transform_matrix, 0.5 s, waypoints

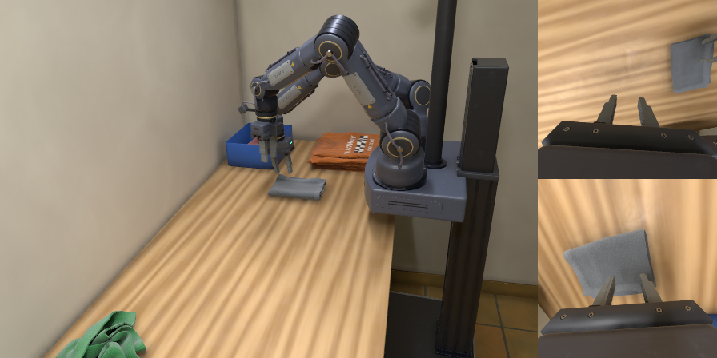R 501 -57 82, -18 1 -98, 98 -12 -18, 44. L 460 197 243, 0 0 -100, -28 -96 0, 37. Base. Camera -42 1522 809, 33 -85 -41, -94 -33 -5
right matrix: 0.120 0.977 -0.178 0.501 0.993 -0.121 0.005 -0.057 -0.016 -0.177 -0.984 0.082; gripper: 0.044
left matrix: 0.960 -0.282 0.005 0.460 -0.282 -0.960 0.000 0.197 0.005 -0.002 -1.000 0.243; gripper: 0.037
base: 0.000 0.000 0.000

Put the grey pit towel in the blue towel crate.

right matrix: -0.055 0.969 -0.241 0.534 0.998 0.054 -0.013 -0.045 0.000 -0.241 -0.970 0.061; gripper: 0.047
left matrix: 0.939 -0.343 0.001 0.444 -0.343 -0.939 0.000 0.200 0.001 -0.001 -1.000 0.252
